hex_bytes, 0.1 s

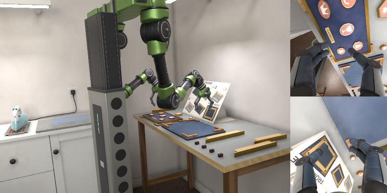R 378 350 1510, -1 100 0, -100 -1 -2, 54, tips 0 -36 145, 12 35 146, -12 35 146. L 80 324 1683, -1 100 0, 100 1 -5, 47, tips 0 33 145, 12 -31 146, -12 -31 147. Base. Camera 1292, -1 15 99, 100 6 0

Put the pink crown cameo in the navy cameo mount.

done
